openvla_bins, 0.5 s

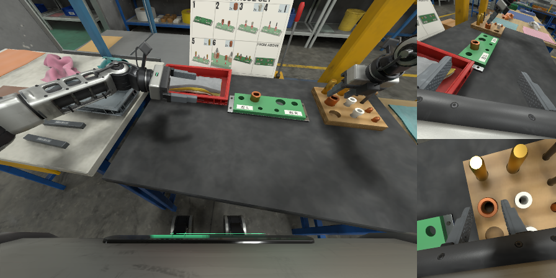R 471 -163 499, 8 15 99, 99 14 -10, 47. L -51 -167 444, 98 6 21, 7 82 -57, 110. Base. Head 0 55. Camera 1205, 0 -57 -82

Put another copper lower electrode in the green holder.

128 140 144 128 128 128 110 128 128 128 128 128 128 255 128 128 128 128 128
